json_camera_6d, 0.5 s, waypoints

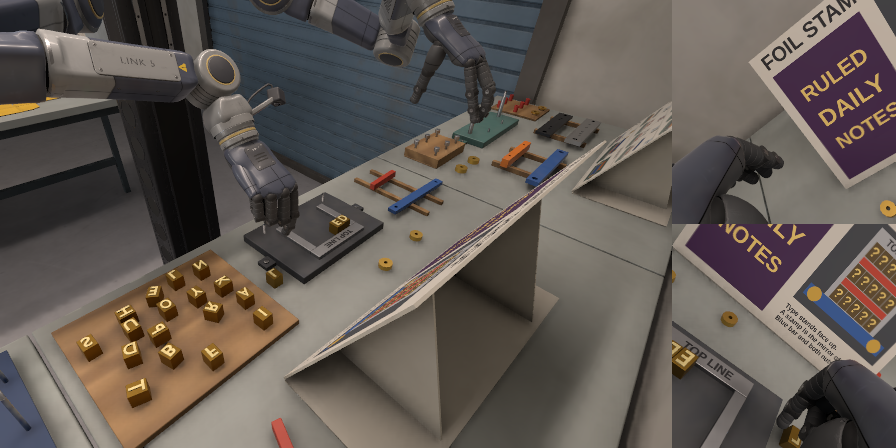R -98 -2 636, -4 80 59, 75 42 -52, 15, tips 15 26 124, 15 68 126, 6 43 75, -10 40 66, -21 39 59. L 187 -203 660, -5 81 59, -75 -42 51, 96, tips 15 12 123, 21 -106 124, 4 -106 125, -13 -107 122, -28 -104 102. Base. Camera 1305, 5 -81 -59
{"right": {"position": [-0.098, -0.002, 0.636], "rotation": [0.665, -0.421, 0.617, 0.746, 0.421, -0.516], "gripper": 0.015, "thumb": [0.015, 0.026, 0.124], "index": [0.015, 0.068, 0.126], "middle": [0.006, 0.043, 0.075], "ring": [-0.010, 0.040, 0.066], "little": [-0.021, 0.039, 0.059]}, "left": {"position": [0.187, -0.203, 0.660], "rotation": [-0.660, 0.415, -0.626, -0.750, -0.422, 0.510], "gripper": 0.096, "thumb": [0.015, 0.012, 0.123], "index": [0.021, -0.106, 0.124], "middle": [0.004, -0.106, 0.125], "ring": [-0.013, -0.107, 0.122], "little": [-0.028, -0.104, 0.102]}, "base": [0.000, 0.000, 0.000]}

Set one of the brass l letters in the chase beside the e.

{"right": {"position": [-0.210, 0.032, 0.584], "rotation": [0.660, -0.423, 0.621, 0.750, 0.422, -0.510], "gripper": 0.015, "thumb": [0.015, 0.026, 0.124], "index": [0.015, 0.068, 0.126], "middle": [0.006, 0.043, 0.075], "ring": [-0.010, 0.040, 0.066], "little": [-0.021, 0.039, 0.059]}, "left": {"position": [0.187, -0.203, 0.660], "rotation": [-0.660, 0.415, -0.626, -0.750, -0.422, 0.510], "gripper": 0.096, "thumb": [0.015, 0.012, 0.123], "index": [0.021, -0.106, 0.124], "middle": [0.004, -0.106, 0.125], "ring": [-0.013, -0.107, 0.122], "little": [-0.028, -0.104, 0.102]}, "base": [0.000, 0.000, 0.000]}
